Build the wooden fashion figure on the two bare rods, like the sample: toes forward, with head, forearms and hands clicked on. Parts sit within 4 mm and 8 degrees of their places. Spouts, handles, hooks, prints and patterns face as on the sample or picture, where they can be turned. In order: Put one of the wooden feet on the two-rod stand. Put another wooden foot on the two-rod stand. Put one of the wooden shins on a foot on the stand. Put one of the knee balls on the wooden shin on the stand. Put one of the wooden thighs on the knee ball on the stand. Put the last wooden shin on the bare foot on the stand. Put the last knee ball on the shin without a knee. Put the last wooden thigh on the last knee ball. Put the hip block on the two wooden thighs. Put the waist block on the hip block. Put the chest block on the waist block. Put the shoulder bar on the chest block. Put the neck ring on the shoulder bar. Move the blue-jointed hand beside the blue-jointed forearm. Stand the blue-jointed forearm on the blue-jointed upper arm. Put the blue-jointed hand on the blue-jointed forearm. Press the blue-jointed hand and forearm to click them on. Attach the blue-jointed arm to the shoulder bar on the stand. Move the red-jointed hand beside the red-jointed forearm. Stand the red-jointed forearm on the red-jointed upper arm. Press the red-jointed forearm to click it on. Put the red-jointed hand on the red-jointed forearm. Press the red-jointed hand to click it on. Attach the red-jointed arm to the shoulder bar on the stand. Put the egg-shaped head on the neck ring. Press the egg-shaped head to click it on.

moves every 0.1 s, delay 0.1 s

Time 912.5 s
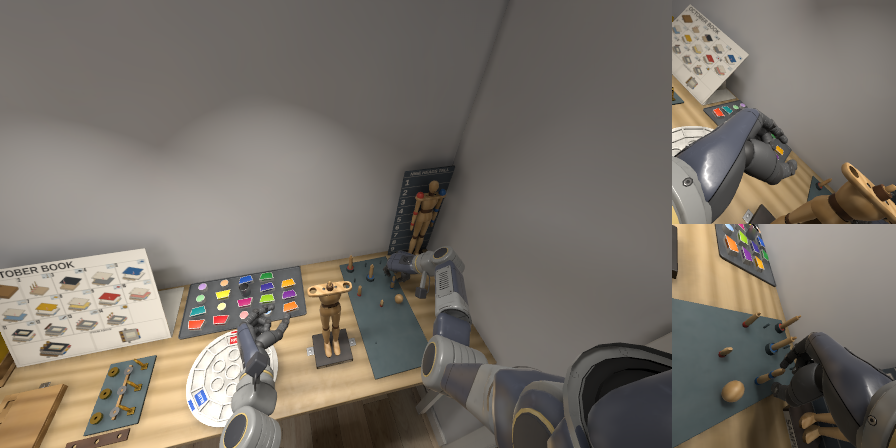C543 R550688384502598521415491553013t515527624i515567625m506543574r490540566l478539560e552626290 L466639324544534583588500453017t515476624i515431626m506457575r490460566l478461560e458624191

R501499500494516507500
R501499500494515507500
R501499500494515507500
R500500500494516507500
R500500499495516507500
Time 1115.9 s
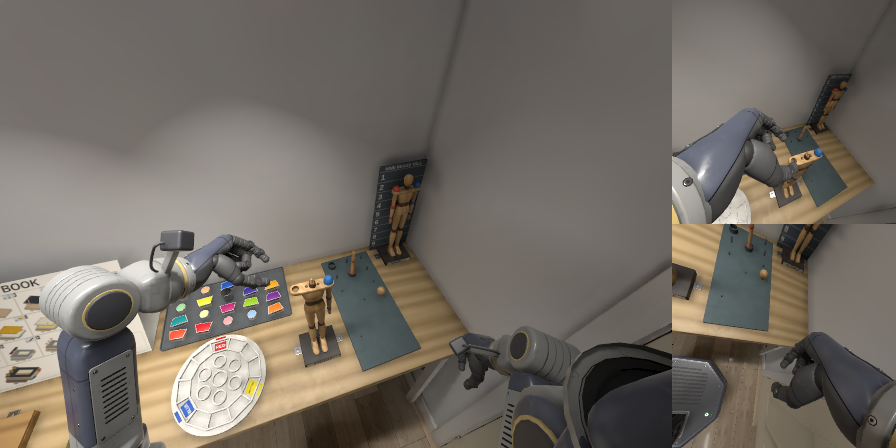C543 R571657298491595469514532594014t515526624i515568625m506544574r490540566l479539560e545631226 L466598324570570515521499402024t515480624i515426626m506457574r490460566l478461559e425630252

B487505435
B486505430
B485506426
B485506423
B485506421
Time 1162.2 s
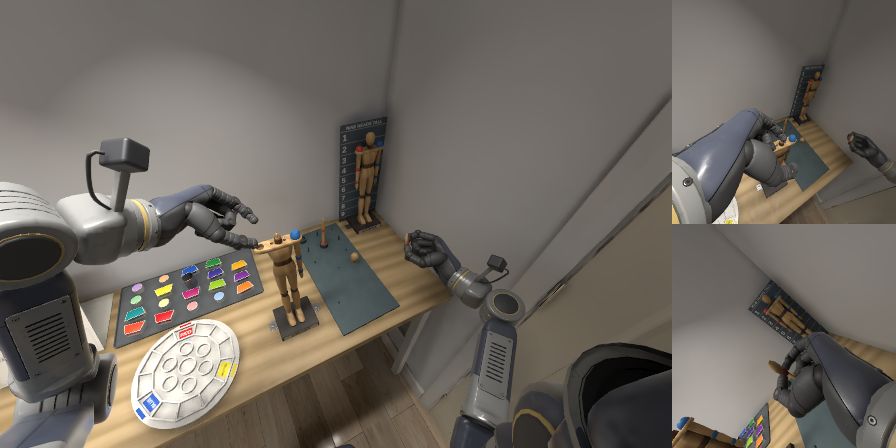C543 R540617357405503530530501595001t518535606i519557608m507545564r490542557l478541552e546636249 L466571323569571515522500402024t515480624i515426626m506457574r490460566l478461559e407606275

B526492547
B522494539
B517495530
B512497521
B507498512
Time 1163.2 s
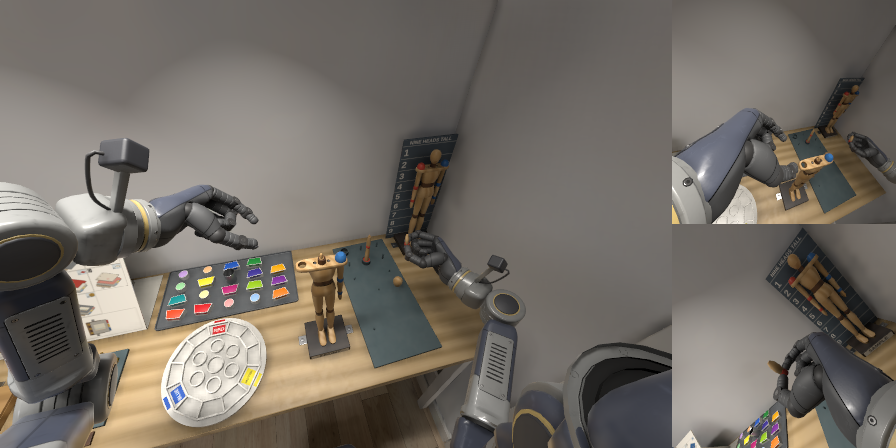C543 R540617357405503530530500595001t518535606i519557608m507545564r490542557l478541552e546636250 L466571323569571515521500402024t515480624i515426626m506457574r490460566l478461559e407606276

hold
hold
hold
R498502504
R494506512501500501500
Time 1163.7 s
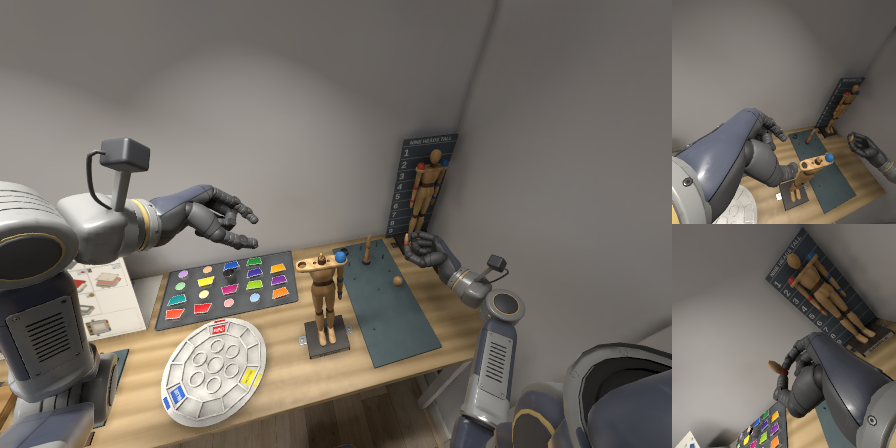C543 R540617357405504530530501595001t518535606i519557608m507545564r490542557l478541552e546636250 L466571323569571515522500402024t515480624i515426626m506457574r490460566l478461559e407606276

R490510522502499503500
R487513529503499503500
R485516534504500503500
R483517536504500504500
R483517536503500504500
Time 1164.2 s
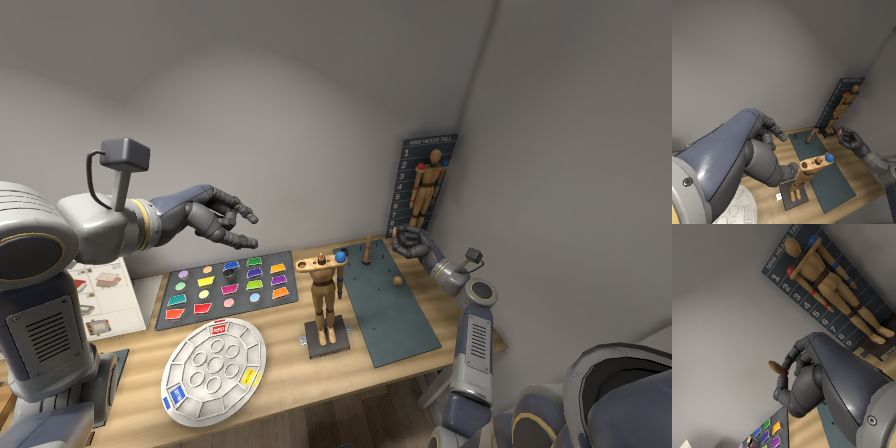C543 R534623370404498529529498596001t518535606i519557608m507545564r490542557l478541552e547636259 L466571323569571515522500402024t515480624i515426626m506457574r490460566l478461559e407606276

R484517536503500503500
R484517536503500503500
R485518533503500503500
R490521524502500502500
R494523514501500501500
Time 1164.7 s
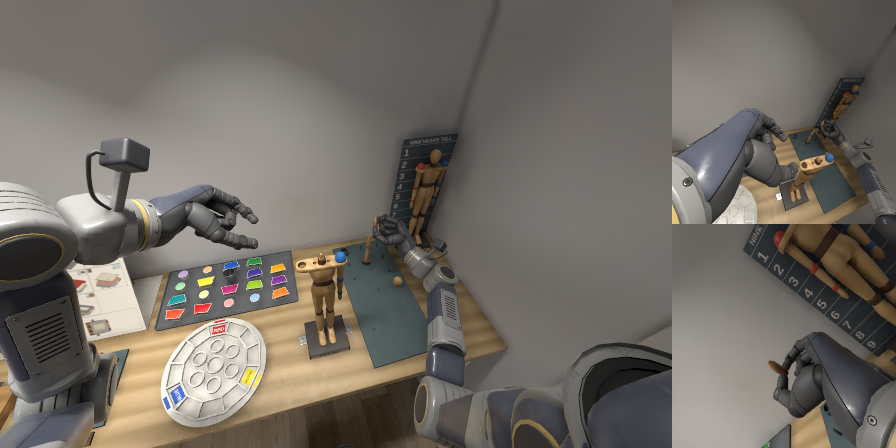C543 R525632390404489527528493596001t518535606i519557608m507545564r490542557l478541552e547632277 L466571323569571515522500402024t515480624i515426626m506457574r490460566l478461559e407606276

R497519505
R499513500
R501507499
R501502499t500501500
hold
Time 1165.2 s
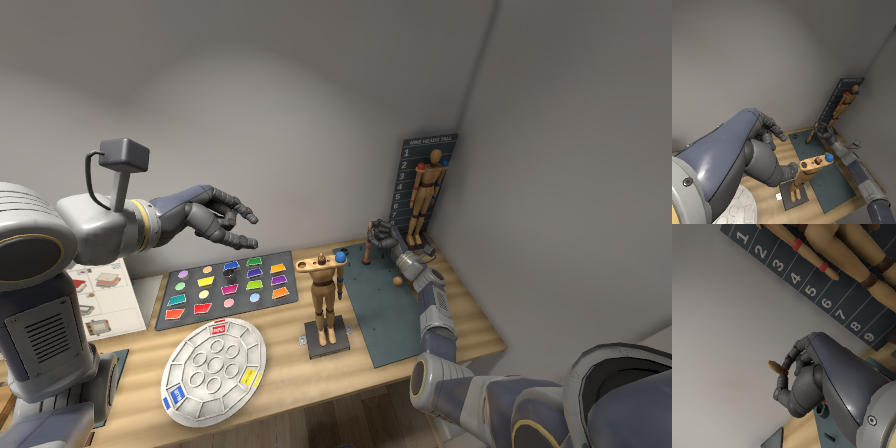C543 R523641394404488527528493596001t518535606i519557608m507545564r490542557l478541552e546630284 L466571323569571515522500402024t515480624i515426626m506457574r490460566l478461559e407606276

hold
hold
hold
hold
R500499498
hold
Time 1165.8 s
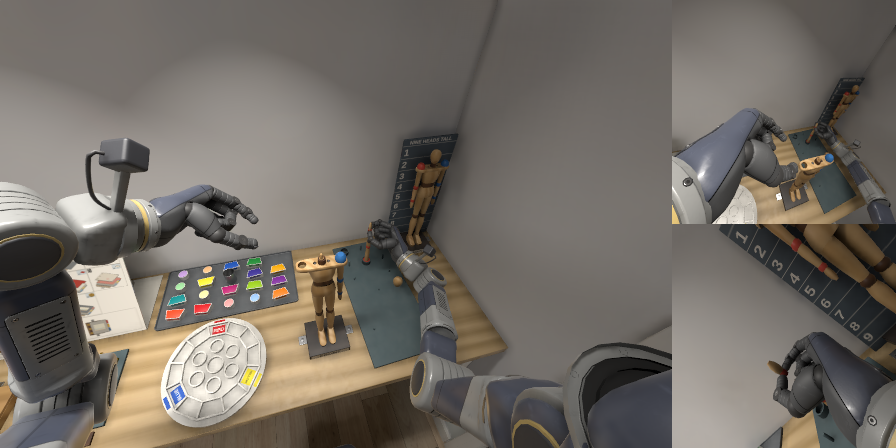C543 R524641394404488527528493596002t518534606i519556608m507545564r490542557l478541552e546630284 L466571323569571515522500402024t515480624i515426626m506457574r490460566l478461559e407606276

R500498498
hold
hold
hold
R500503500
R500507501
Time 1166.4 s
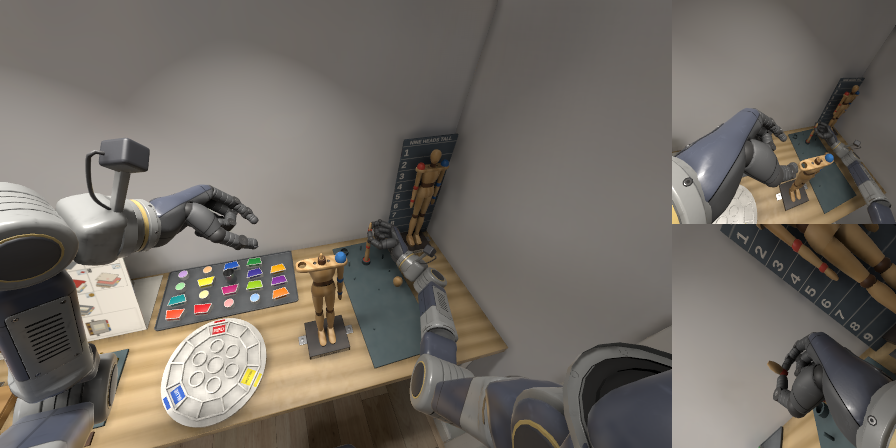C543 R524641394404488527528493596002t518534606i519556608m507545564r490542557l478541552e546630283 L466571323569571515522500402024t515480624i515426626m506457574r490460566l478461559e407606276

R500507500
R500505499
hold
R500500499
hold
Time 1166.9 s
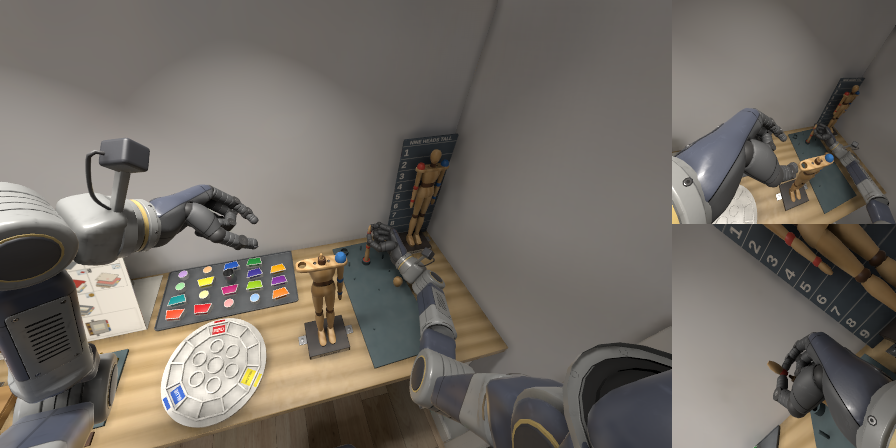C543 R523644394404488527528493596002t518534606i519556608m507545564r490542557l478541552e547629285 L466571323569571515522500402024t515480624i515426626m506457574r490460566l478461559e407606276

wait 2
R501499499
R502500499
R501501498
R500501498
R500502499
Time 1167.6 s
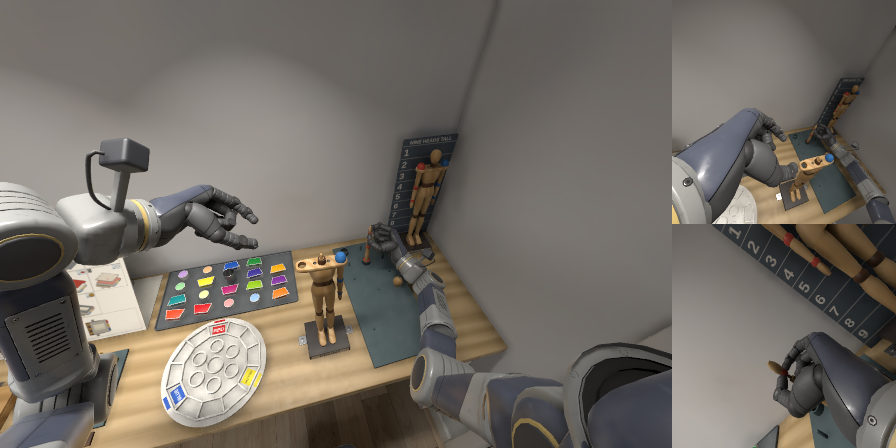C543 R524645394404488527528493596002t518534606i519556608m507545564r490542557l478541552e547629285 L466571323569571515522500402024t515480624i515426626m506457574r490460566l478461559e407606276

R500502499
R501501499
R500501499
R500501499
hold
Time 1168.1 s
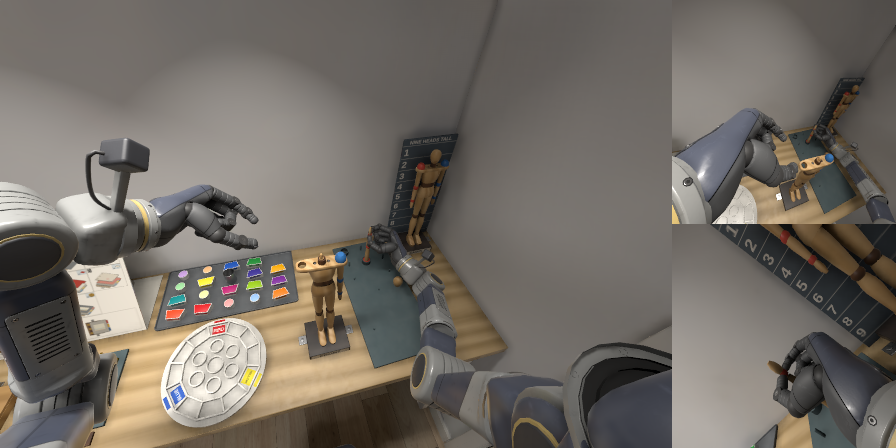C543 R524646394404488527528493596002t518534606i519556608m507545564r490542557l478541552e547628286 L466571323569571515522500402024t515480624i515426626m506457574r490460566l478461559e407606276

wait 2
R500500499
R499501499
hold
R500501498
Rt500503499
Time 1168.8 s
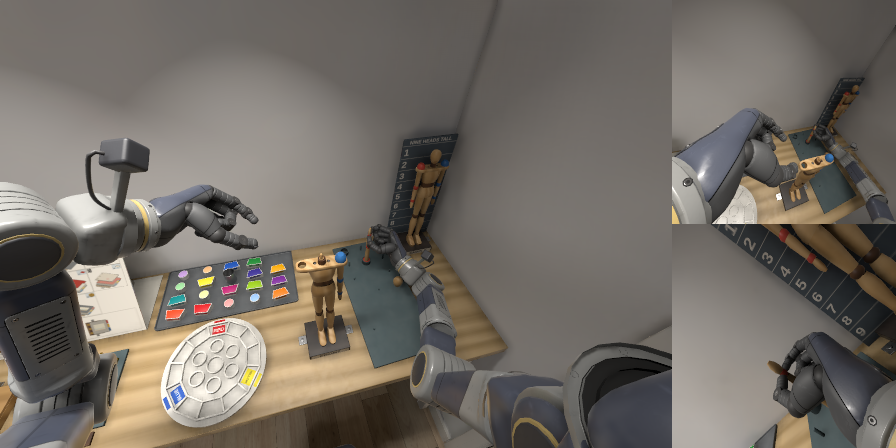C543 R524647394404488527528493596002t518534606i519556608m507545564r490542557l478541552e547628286 L466571323569571515522500402024t515480624i515426626m506457574r490460566l478461559e407606276

hold
R500500499
hold
Rt500502498i500497498
Rt500501500i500499500
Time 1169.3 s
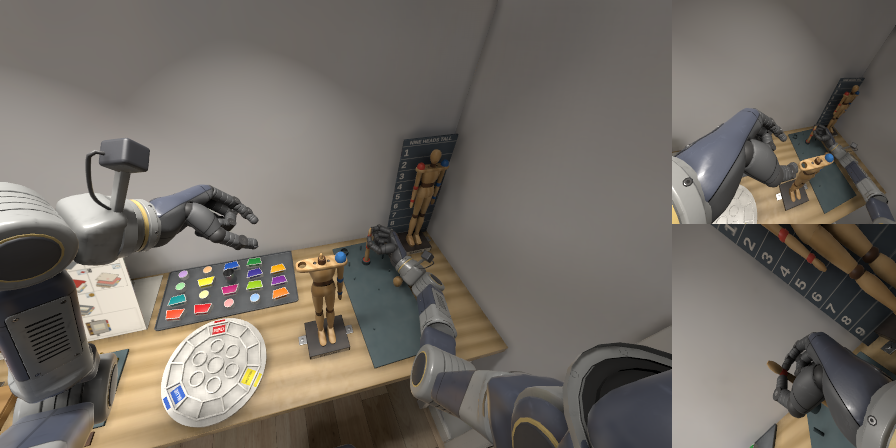C543 R524647394404488527528493596002t518534607i519556608m507545564r490542557l478541552e547628287 L466571323569571515522500402024t515480624i515426626m506457574r490460566l478461559e407606276

Rt500499500i500501500
Rt500497500i500502500
Rt500496501i500503499
Rt500495501i500504500
Rt499495500i499508500m500499504r500498503l500500502
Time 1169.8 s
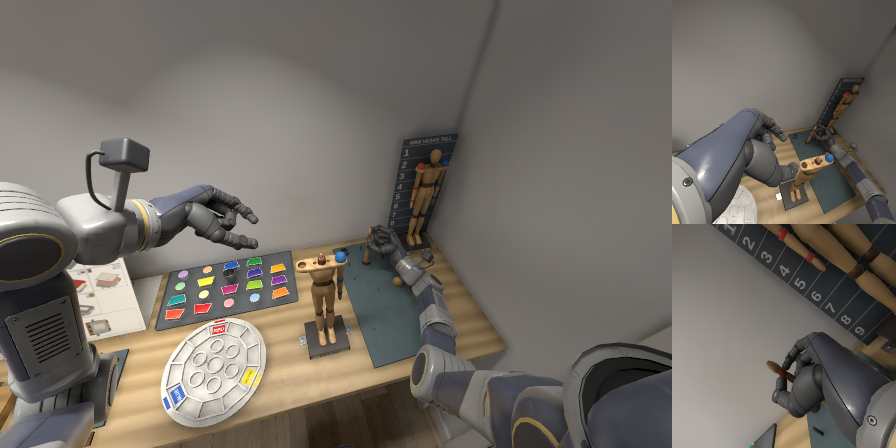C543 R524647394404488527528493596006t518531607i519558608m507545564r490542557l478541552e547628286 L466571323569571515522500402024t515480624i515426626m506457574r490460566l478461559e407606276

Rt499498499m500500506r500498504l501498505
Rm500500506r500497504
Rm500500506r500498503l500500503
R501498499r500499503l500500502
R507496497l500500502
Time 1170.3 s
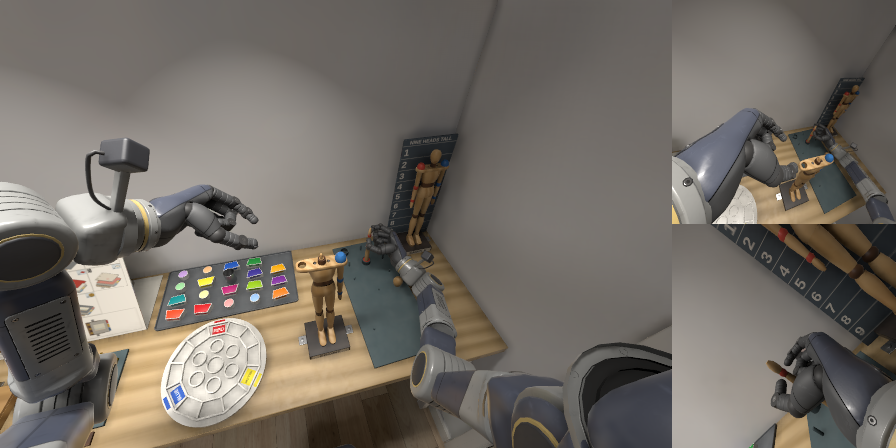C543 R524647394404488527528493596013t517527606i518566608m507544571r490539562l479540557e547628286 L466571323569571515522500402024t515480624i515426626m506457574r490460566l478461559e407606276

R514493495l501499502
R518487494501500497500m500500501r500501501
R517481494502500492500r500501501
R512478495502500487500r500501501
R507475497503501484500r500501501
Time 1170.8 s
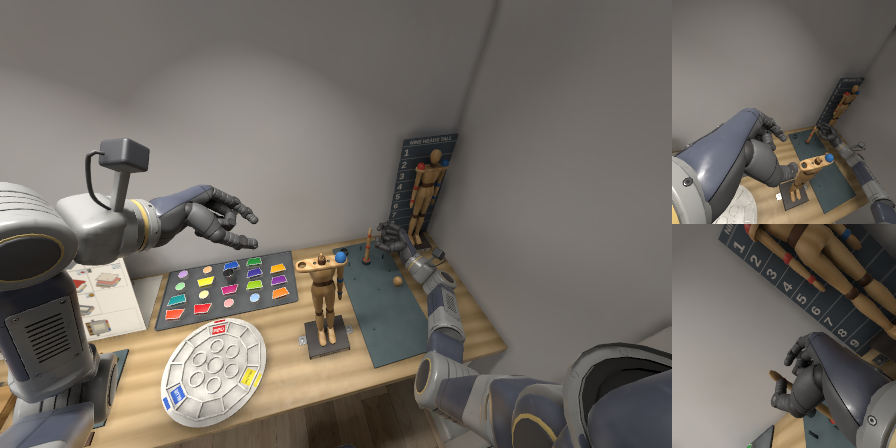C543 R530642392404493527527490596013t517527606i518566608m507544574r490540565l479539559e549630283 L466571323569571515522500402024t515480624i515426626m506457574r490460566l478461559e407606276

R503474498504501482500
R502475498503501482500
R501480498503501483500
R498485498503501483500
R496489499503501482500
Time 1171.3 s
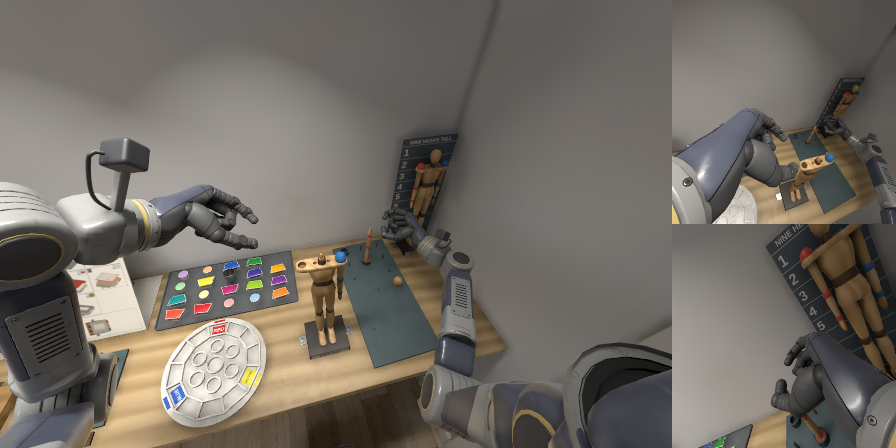C543 R533631391407523529524476594013t517527606i518566608m507544574r490540566l479539559e550632279 L466571323569571515522500402024t515480624i515426626m506457574r490460566l478461559e407606276

R494492499504500482500
R493495499504500482500
R492496500503501482500
R491496499503501482500
R492496499503501482500
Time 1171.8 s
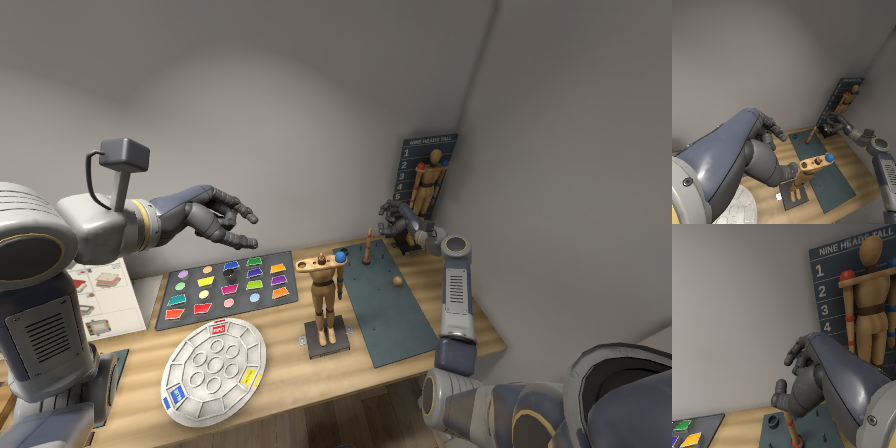C543 R530629392420551532514464592013t517527606i518566608m507544574r490540566l479539559e550632278 L466571323569571515522500402024t515480624i515426626m506457574r490460566l478461559e407606276

R492496499503501482500
R492496499503501483500
R492496499503500482500
R492496499503500482500
R492496500503501482500
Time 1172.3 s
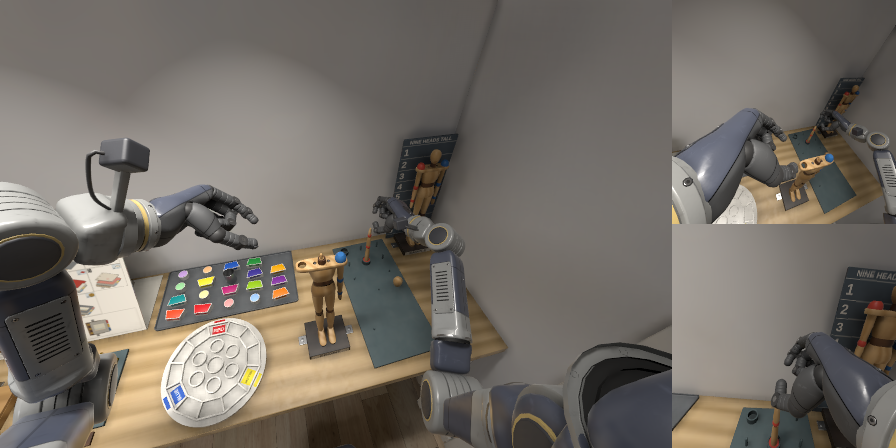C543 R527628392442573537502456590013t517527606i518566608m507544574r490540566l479539559e550632278 L466571323569571515522500402024t515480624i515426626m506457574r490460566l478461559e407606276

R492497499503501482500
R492497499503501482500
R491497499503501482500
R491497499503501483500
R492498499503500484500
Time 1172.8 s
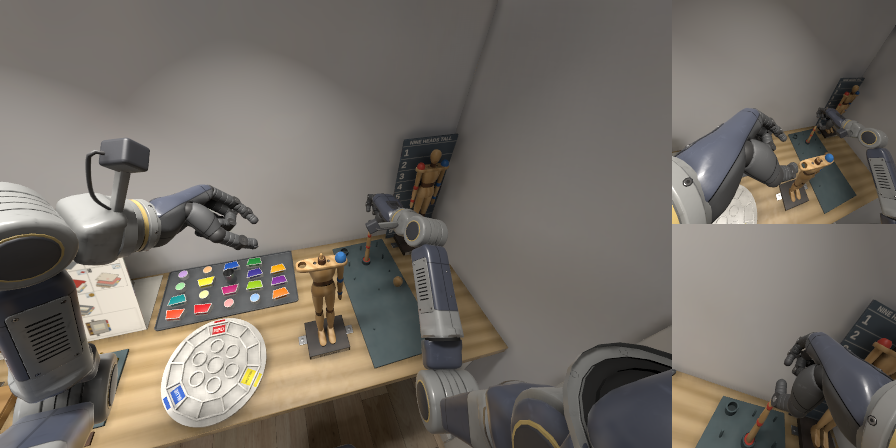C543 R523627392471586542488453587013t517527606i518566608m507544574r490540566l479539559e548631280 L466571323569571515522500402024t515480624i515426626m506457574r490460566l478461559e407606276

R495498499503500488500
R497498499502500492500
R499499499501501496500
hold
R500499499500500500500
